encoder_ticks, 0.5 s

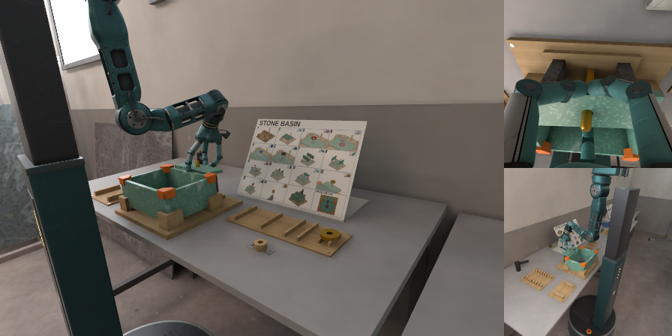R joints 9 -2 105 40 -100 115, 344 29 116, -19 4 -98, -37 -93 3, 48, tips 0 -9 143, 7 4 145, -69 40 150. Torso joints 830. Base. Camera -208 -868 383, 63 73 -26, 74 -66 -7
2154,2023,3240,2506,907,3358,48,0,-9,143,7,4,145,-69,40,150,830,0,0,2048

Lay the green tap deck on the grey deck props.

2155,2018,3246,2506,906,3355,81,0,-42,150,33,19,150,-75,43,152,830,0,0,2048
